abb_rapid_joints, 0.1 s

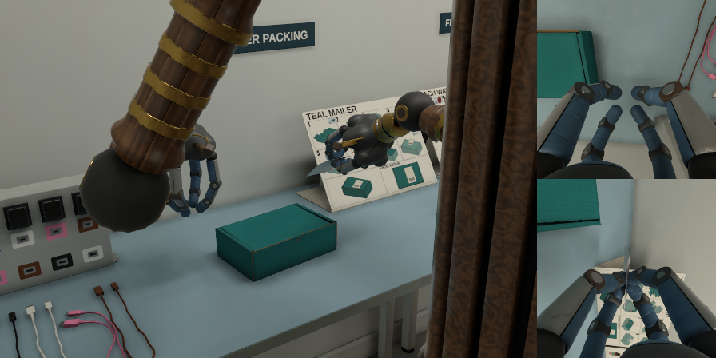R joints 10 -25 -13 124 -2 -44 40, 579 -170 197, 83 7 -56, 45 -67 59, 1, tips 0 -9 178, 12 1 176, 0 12 175, -11 1 179. L joints 66 31 -89 110 33 -108 -6, 564 233 178, 1 0 -100, -77 64 0, 27, tips 0 24 179, 24 0 179, 0 -23 179, -23 0 179. Torso joints 572. Base. Camera -406 577 590, 82 -46 -34, -50 -87 -4
T_ROB_R: MoveAbsJ [9.7,-25.3,-13.4,124.3,-1.9,-43.6,40.1], vmax, fine, tool0;
T_ROB_R: g_MoveTo 0.6;
T_ROB_R: Set_thumb [0.0,-8.6,177.9];
T_ROB_R: Set_index [11.7,1.2,175.9];
T_ROB_R: Set_middle [-0.1,11.6,175.5];
T_ROB_R: Set_ring [-10.7,0.8,179.4];
T_ROB_L: MoveAbsJ [66.4,31.2,-89.0,110.5,32.7,-107.5,-6.3], vmax, fine, tool0;
T_ROB_L: g_MoveTo 27.3;
T_ROB_L: Set_thumb [0.0,23.6,179.0];
T_ROB_L: Set_index [23.8,0.3,178.9];
T_ROB_L: Set_middle [0.3,-23.3,178.8];
T_ROB_L: Set_ring [-23.2,-0.3,178.7];
Set_torso [572.2];
Set_base [0.0,0.0,0.0];

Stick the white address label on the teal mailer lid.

T_ROB_R: MoveAbsJ [7.8,-24.6,-19.2,122.2,-12.4,-42.8,50.1], vmax, fine, tool0;
T_ROB_R: g_MoveTo 0.0;
T_ROB_R: Set_thumb [0.0,2.4,171.1];
T_ROB_R: Set_index [1.6,-1.6,169.9];
T_ROB_R: Set_middle [-2.0,-1.4,167.5];
T_ROB_R: Set_ring [9.1,-0.1,166.7];
T_ROB_L: g_MoveTo 27.4;
T_ROB_L: Set_thumb [0.0,23.4,178.9];
T_ROB_L: Set_index [23.7,0.3,179.4];
T_ROB_L: Set_middle [0.3,-23.7,179.0];
T_ROB_L: Set_ring [-24.2,-0.3,179.3];
Set_base [0.1,0.1,0.0];
